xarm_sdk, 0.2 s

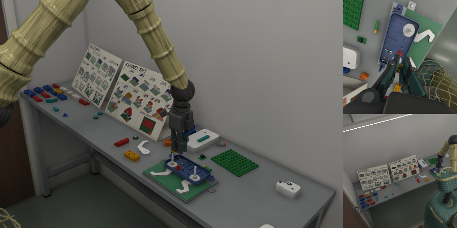R 528 -636 128, 0 1 -100, -97 25 1, 11. Base. Camera -466 -1082 781, 81 40 -43, 45 -89 3
arm.set_servo_cartesian([527.5, -636.4, 127.5, 179.7, 0.3, -104.5])
arm.set_gripper_position(81)
base.move(0.0, 0.0, 0.0)

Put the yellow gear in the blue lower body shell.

arm.set_servo_cartesian([518.3, -668.4, 116.9, 179.9, -0.1, -108.0])
arm.set_gripper_position(46)
